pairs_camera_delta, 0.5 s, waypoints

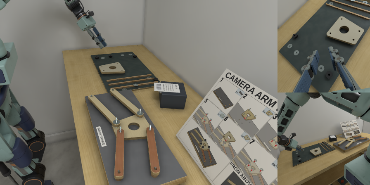R -226 -299 1245, 58 78 22, -34 48 -81, 30. Base. Camera 541, 5 -84 -53

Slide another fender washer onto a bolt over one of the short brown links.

position x=-12 y=+29 z=+64 rotation rx=-0.4 ry=-1.8 rz=-4.0 | base forward=+0 left=+0 turn_left=+0.0
